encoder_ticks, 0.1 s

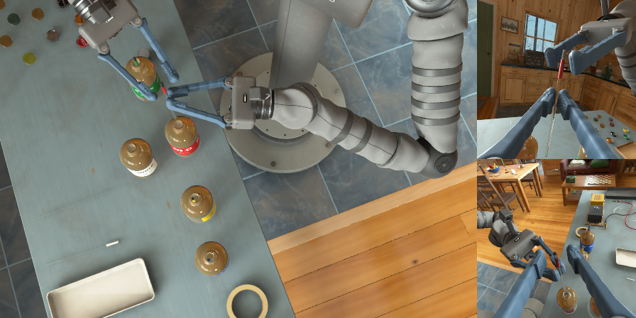R joints 61 52 -34 122 -99 79 -35, 476 -90 397, 23 84 -50, 97 -26 1, 36. L joints 41 37 -57 132 17 -27 -129, 471 -76 331, 50 -86 11, -87 -50 0, 3. Camera 695 220 1238, -20 -13 -97, -52 85 -1
2746,2638,1658,3431,920,2951,1655,36,2509,2465,1395,3550,2247,1735,579,3

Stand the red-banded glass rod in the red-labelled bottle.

2746,2638,1658,3431,920,2951,1655,2,2508,2464,1396,3550,2246,1736,579,3
